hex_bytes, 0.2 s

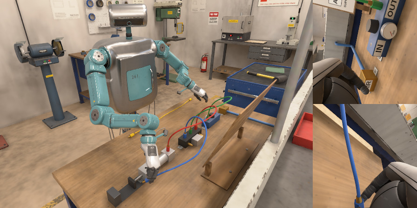R -39 591 549, -21 98 -7, 26 -2 -97, 4, tips 16 33 124, 16 59 126, 7 45 63. L 317 569 1219, 42 81 41, -74 4 68, 18, tips 15 -24 124, 15 -71 125, 6 -43 74. Base. Camera 653, -1 44 90, 100 2 0

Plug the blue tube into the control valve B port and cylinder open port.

7DB7E27818109D2804FFF800800800800800800800800800800800800800800800D0E800800800800800800800800800800800800
